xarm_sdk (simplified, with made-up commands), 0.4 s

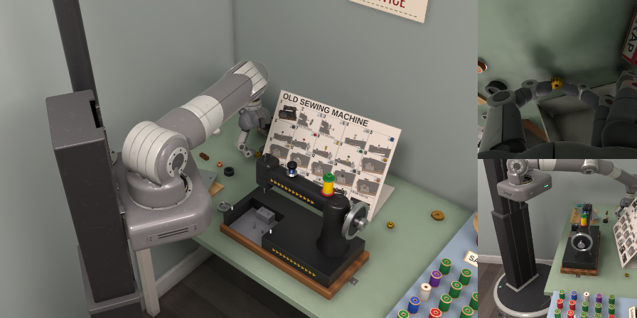R 487 516 19, 2 -22 -97, 99 16 -1, 15, tips 0 -21 158, 30 113 166, 0 17 159, -30 108 169. Base. Camera -83 -1069 1321, 24 75 -62, 95 -32 -2
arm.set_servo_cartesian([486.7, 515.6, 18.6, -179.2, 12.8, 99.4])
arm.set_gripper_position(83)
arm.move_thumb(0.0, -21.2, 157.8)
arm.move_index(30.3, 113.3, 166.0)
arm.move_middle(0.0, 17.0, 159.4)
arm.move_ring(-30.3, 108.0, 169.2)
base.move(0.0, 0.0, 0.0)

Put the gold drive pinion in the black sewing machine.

arm.set_servo_cartesian([450.7, 514.9, 70.4, -180.9, 15.2, 100.5])
arm.set_gripper_position(0)
arm.move_thumb(0.0, -18.2, 156.8)
arm.move_index(30.3, 105.6, 170.7)
arm.move_middle(0.0, 14.3, 157.6)
arm.move_ring(-30.3, 105.5, 170.9)
